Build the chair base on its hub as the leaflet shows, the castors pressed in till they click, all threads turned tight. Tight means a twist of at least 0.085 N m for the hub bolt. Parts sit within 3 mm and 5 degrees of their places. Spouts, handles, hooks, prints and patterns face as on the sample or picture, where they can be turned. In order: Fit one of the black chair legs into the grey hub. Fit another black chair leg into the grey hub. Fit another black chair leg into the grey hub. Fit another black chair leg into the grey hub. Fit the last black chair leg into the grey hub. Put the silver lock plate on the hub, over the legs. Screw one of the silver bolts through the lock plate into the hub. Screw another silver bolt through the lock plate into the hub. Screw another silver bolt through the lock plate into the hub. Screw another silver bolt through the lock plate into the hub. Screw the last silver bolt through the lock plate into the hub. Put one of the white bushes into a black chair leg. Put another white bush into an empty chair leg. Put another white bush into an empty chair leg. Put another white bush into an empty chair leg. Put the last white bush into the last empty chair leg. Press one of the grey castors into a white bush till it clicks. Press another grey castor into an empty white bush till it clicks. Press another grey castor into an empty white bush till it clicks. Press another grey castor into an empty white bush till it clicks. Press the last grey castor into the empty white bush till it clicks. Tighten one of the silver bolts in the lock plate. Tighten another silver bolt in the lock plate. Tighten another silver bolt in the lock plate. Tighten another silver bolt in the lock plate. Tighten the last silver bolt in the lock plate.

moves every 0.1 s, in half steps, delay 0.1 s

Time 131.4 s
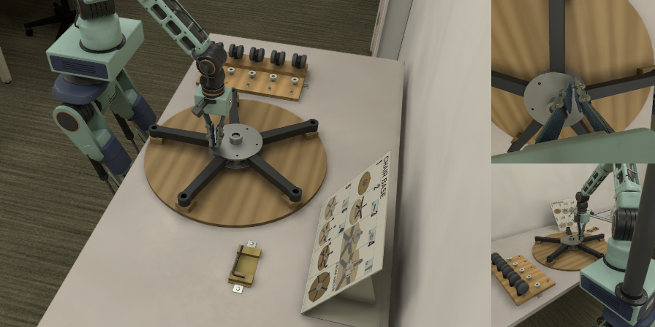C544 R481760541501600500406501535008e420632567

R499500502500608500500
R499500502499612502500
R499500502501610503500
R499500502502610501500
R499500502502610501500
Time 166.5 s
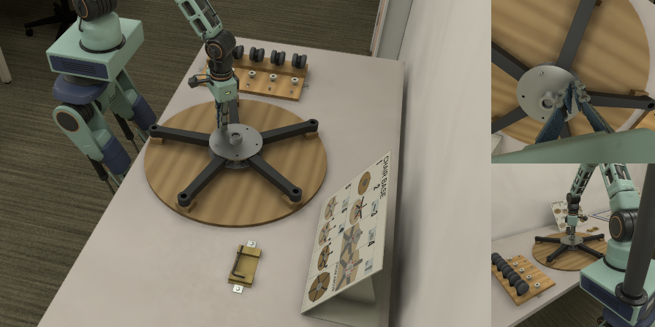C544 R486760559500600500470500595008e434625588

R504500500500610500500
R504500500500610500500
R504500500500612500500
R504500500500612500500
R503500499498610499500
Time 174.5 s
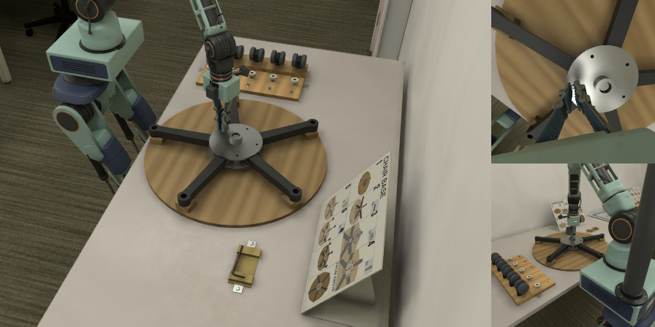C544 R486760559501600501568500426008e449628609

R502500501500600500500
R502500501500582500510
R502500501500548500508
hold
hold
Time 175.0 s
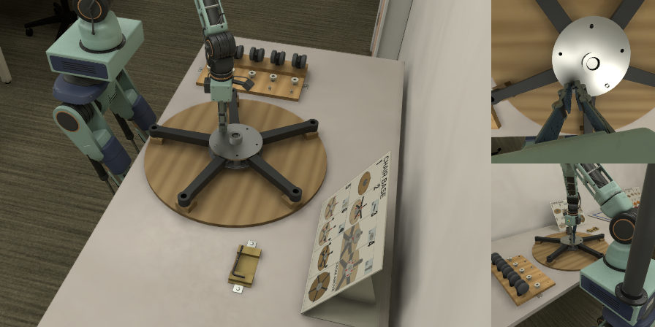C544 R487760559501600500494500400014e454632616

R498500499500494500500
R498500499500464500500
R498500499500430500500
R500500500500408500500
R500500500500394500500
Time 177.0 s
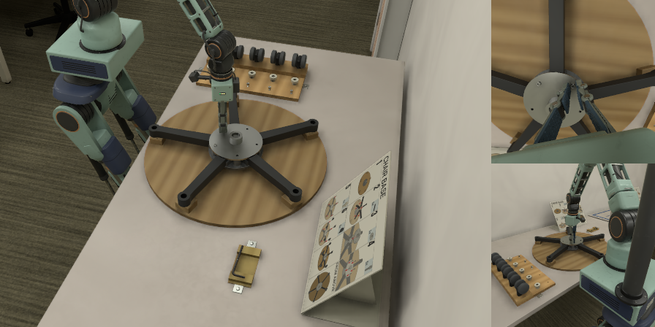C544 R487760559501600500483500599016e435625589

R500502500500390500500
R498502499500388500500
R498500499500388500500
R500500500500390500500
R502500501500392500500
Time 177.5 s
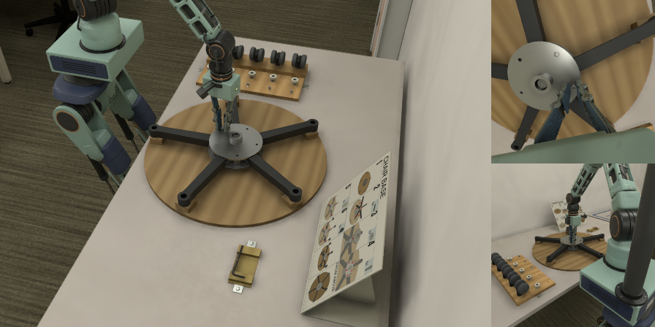C544 R486760559501600500406501534016e429627580

R500500500500402500500
R499500497500418500500
R500500500500450500500
R500500500
hold
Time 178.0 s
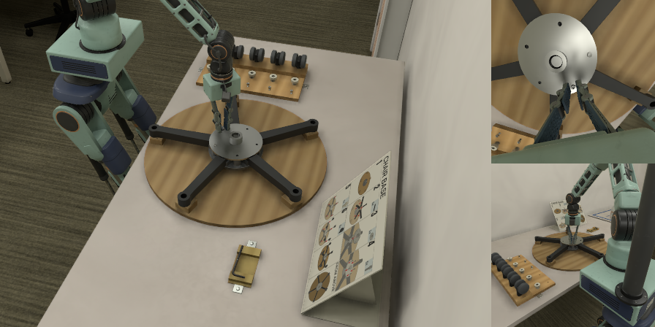C544 R487760559500600500410500456016e424629573

R500500500500500500484
R500500500
hold
hold
hold
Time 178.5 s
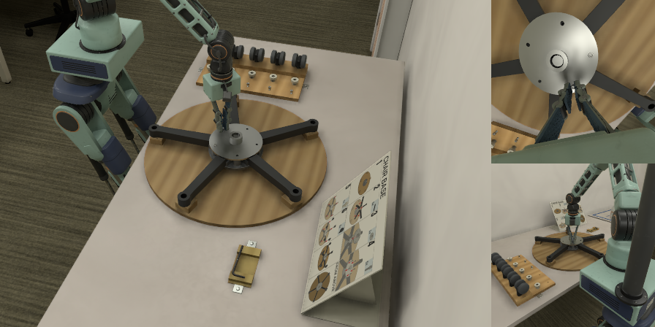C544 R487760559500600500411500455009e424629573

hold
hold
hold
R502500501500536500500
R502500501500572500500
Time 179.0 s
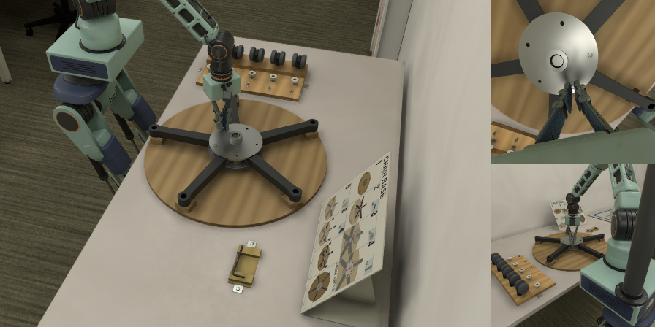C544 R487760559500600500411500455008e424629573

R502500501500594500500
R502500501500604500500
R502500501500610500500
R502500501500610500500
R502500501500610500500
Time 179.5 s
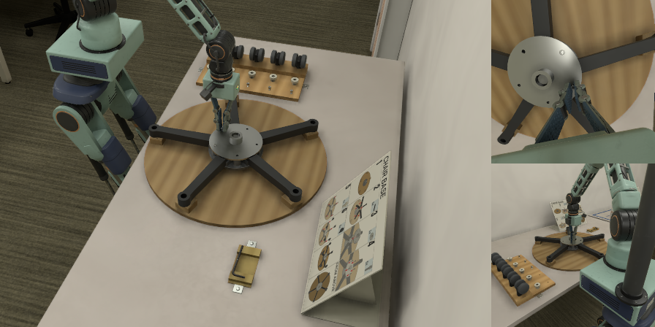C544 R486760559500600500408500539008e429627580

R503500502500612500500
R503500502500610500500
R503500502500612500500
R503500502500610500500
R504500500500610500500
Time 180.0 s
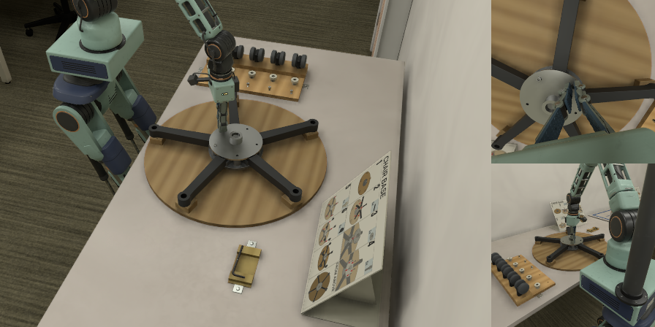C544 R486760559501600500487500599008e435625589

R504500500500612500500
R504500500500610500500
R504500500500612500500
R503500499500612500500
R503500499500612500500
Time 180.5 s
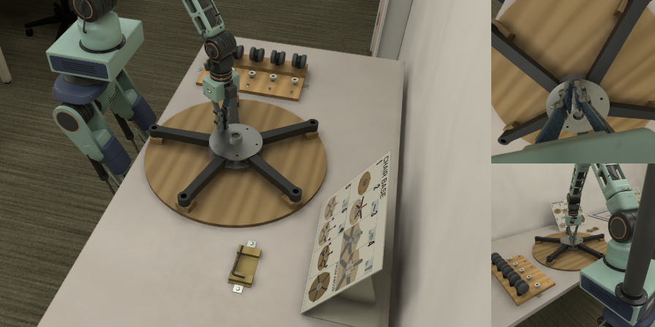C544 R486760559501600500579500561008e441625597

R503500499500610500500
R503500499500610500500
R503500499500612500500
R503500499500610500500
R503500499500610500500
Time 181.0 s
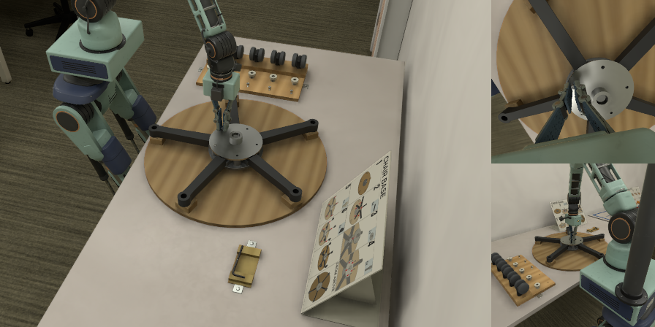C544 R486760559501600500592499461008e447627606

R503500499500610500500
R502500501500608500500
R502500501500598500500
R502500501500584500510
R502500501500548500508
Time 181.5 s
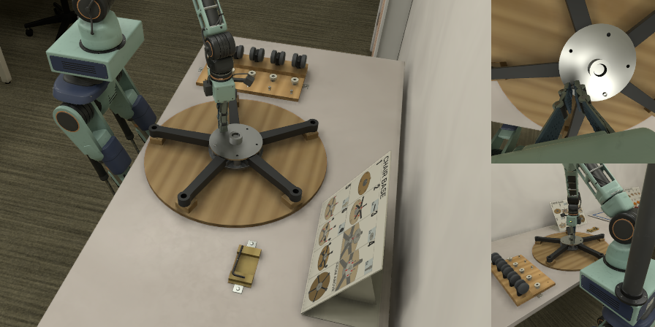C544 R486760559501600500516500401008e452631614

R502500501502516501500
hold
R498500499500494500500
R499500502500464500500
R499500502500430500500
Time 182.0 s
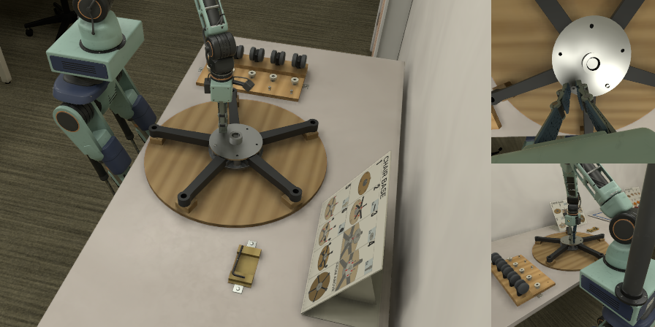C544 R487760559501600500496500400016e454632616

R499500497498406499500
R498500499498394499500
R500500500500392500500
R500500500500390500500
R500500500500390500500
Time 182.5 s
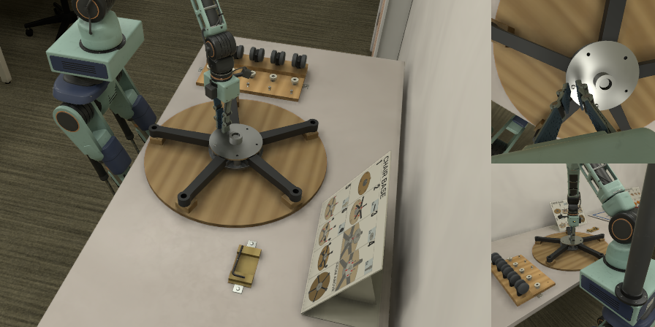C544 R487760559501600500573500432016e449628609

R500500500500390500500
R500500500500392500500
R498500499500390500500
R500500500500390500500
R500500500500390500500
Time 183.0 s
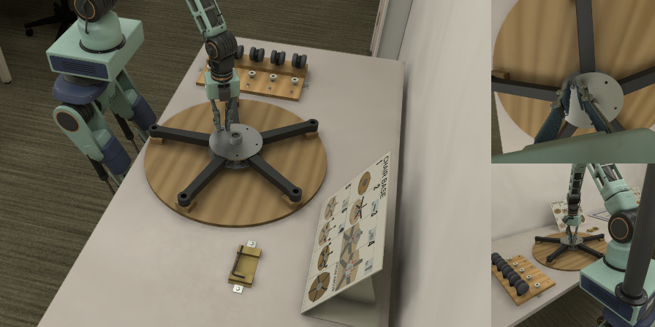C544 R487760559500600500596500529016e443626600

R500500500500390500500
R498500499501390498500
R500500500501390498500
R500500500500390500500
R500500500500390500500
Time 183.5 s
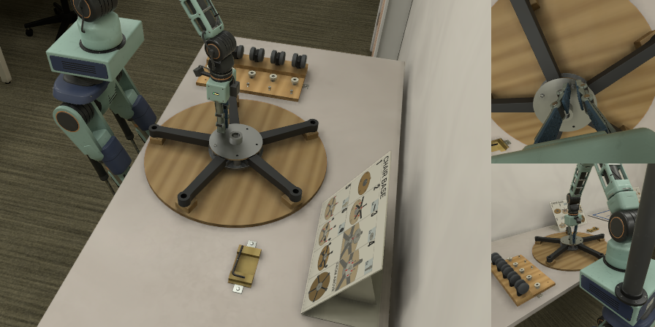C544 R487760559501600500522500598016e437625591

R500500500500390500500
R500500500500390500500
R500500500500392500500
R498500499500390500500
R498500499500390500500
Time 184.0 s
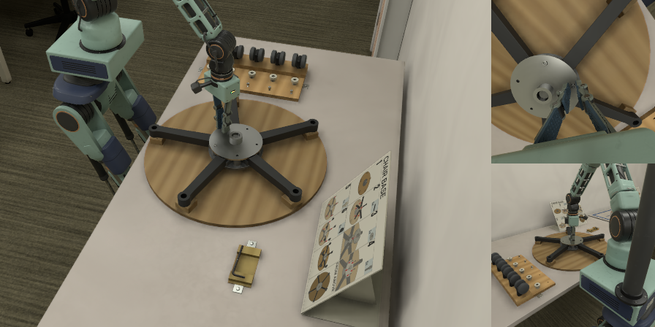C544 R487760559500600500427500568016e431626583

R500502500500390500500
R500502500500392500500
R500500500500402500500
R500500500501414498500
R500500500501450498500
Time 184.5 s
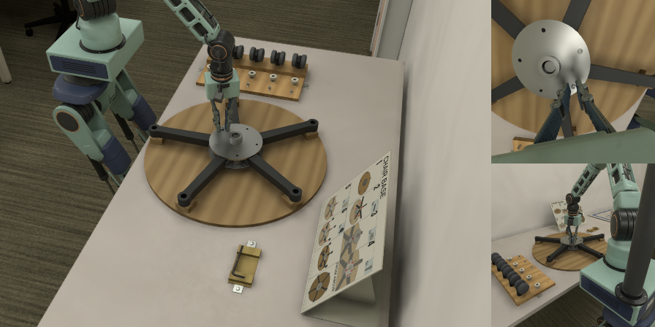C544 R487760559500600500403500474016e426629575

hold
hold
R500500500500500500484
hold
hold
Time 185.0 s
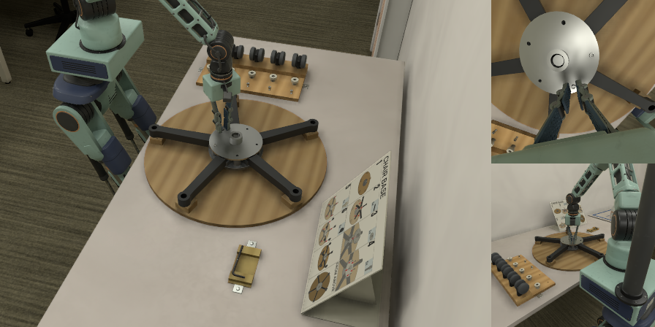C544 R487760559501600500412501453015e424630573

hold
hold
hold
hold
hold
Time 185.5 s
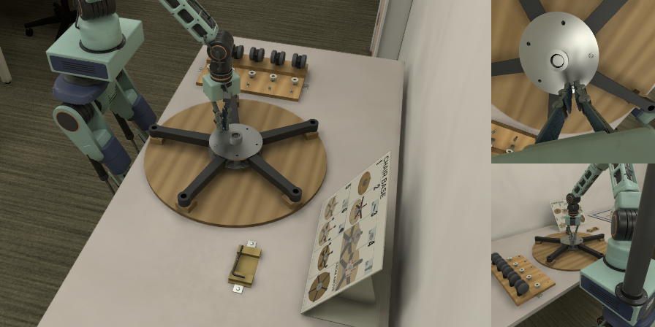C544 R486760559501600500412501453008e424630573

R502500501500536500500
R502500501500572500500
R502500501500594500500
R502500501500604500500
R502500501500610500500
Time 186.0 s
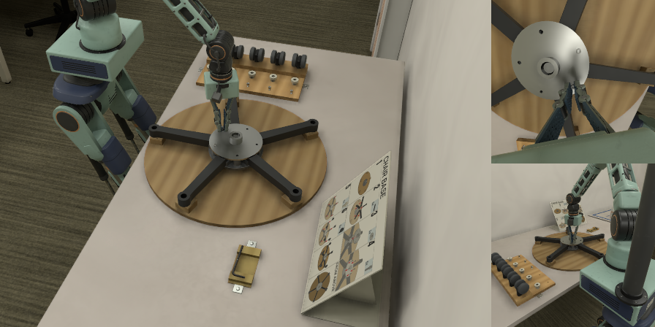C544 R486760559501600500400501497008e426628577

R502500501500610500500
R502500501500610500500
R503500502500612500500
R503500502500610500500
R503500502502612501500
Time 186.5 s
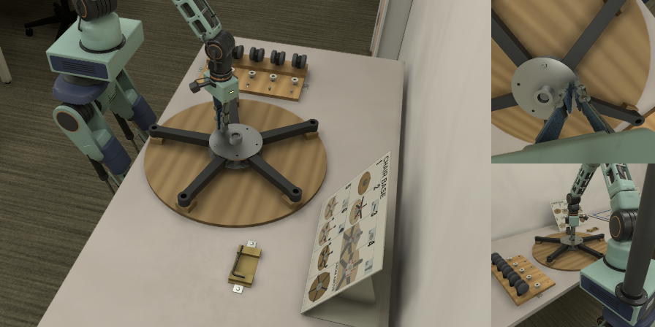C544 R486760559501600500446501584008e432626585

R504500500502612501500
R504500500500610500500
R504500500500610500500
R504500500500610500500
R504500500500612500500
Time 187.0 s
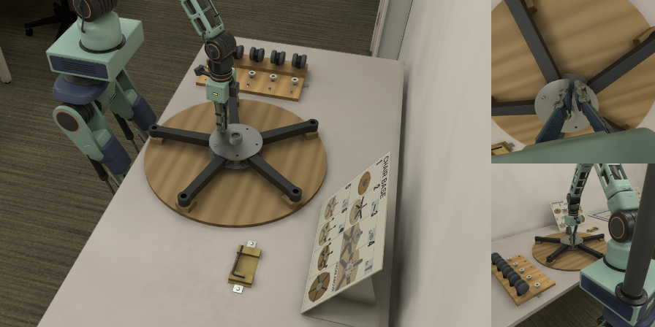C544 R486760559500600501546499589008e438625593

R503500499500610500500
R503500499500612500500
R503500499500610500500
R503500499500610500500
R503500499499610502500
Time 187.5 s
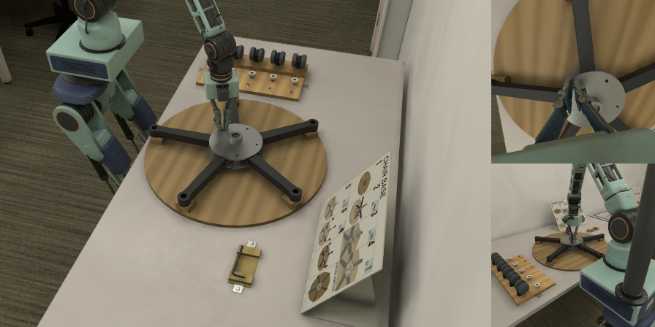C544 R486760559501600501600499504007e444626602

R503500499499612502500
R503500499500612500500
R502500501500610500500
R500500500500490500500
hold
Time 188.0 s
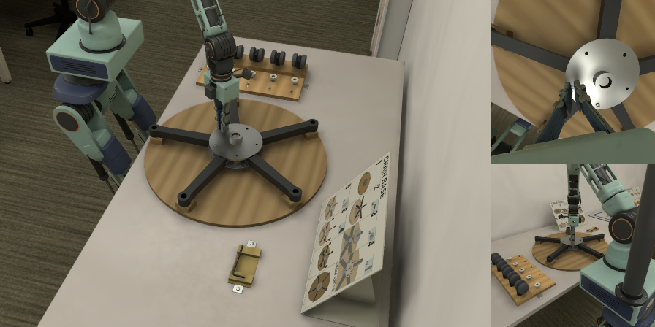C544 R486760559501600500554500416008e450629611

hold
hold
hold
R500500500500506500500
R500500500500512500500
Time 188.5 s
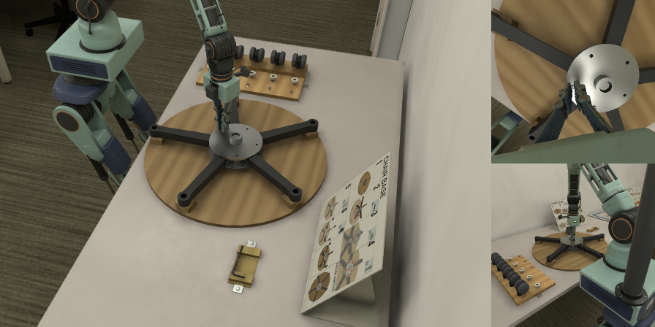C544 R486760559501600500573500431008e449628609

R500500500500516500500
R500500500500518500500
R500500500500518500500
R500500500500516500500
R500500500500510500500
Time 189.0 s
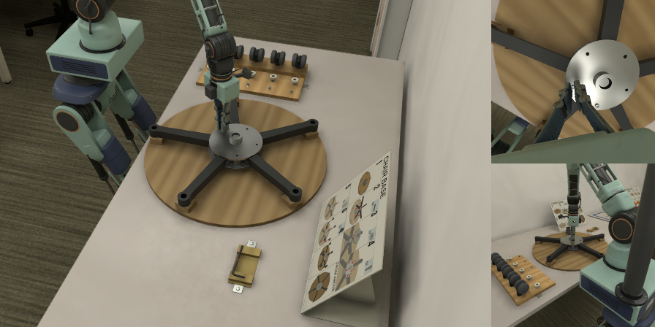C544 R486760559501600500563500422008e449629610

hold
hold
R500500500500508500500
R500500500500512500500
R500500500500514500500
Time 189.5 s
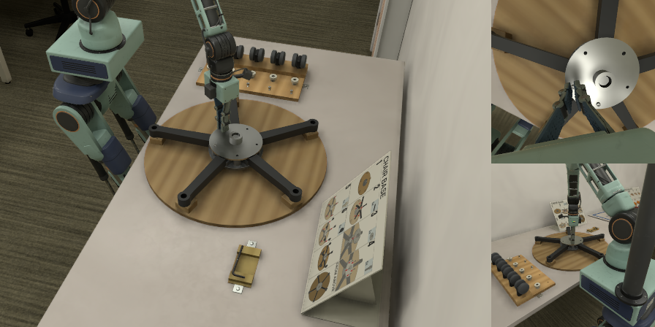C544 R486760559501600500559500419008e450629610

R500500500500514500500
R500500500500514500500
R500500500500514500500
hold
hold
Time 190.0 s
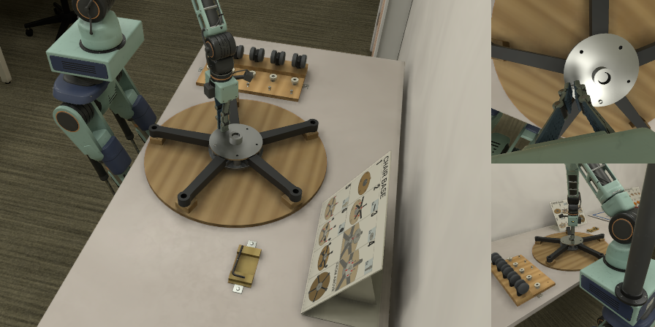C544 R486760559501600500550500413008e450629611

R500500500500502500512
hold
hold
hold
R500498500500500500506
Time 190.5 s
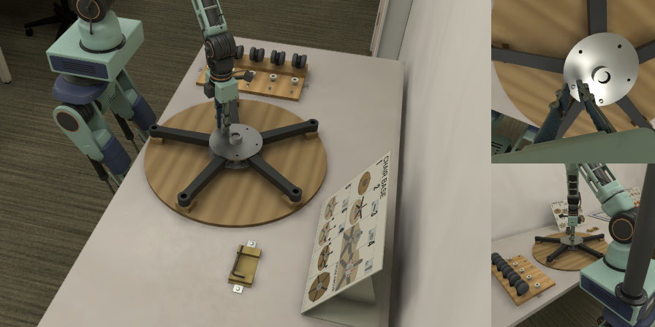C544 R487760559501600500548500412020e450629611

R499488502
R500476507500494500500
R507472523500478500500
R513476543499460502500
R518482561499446502500
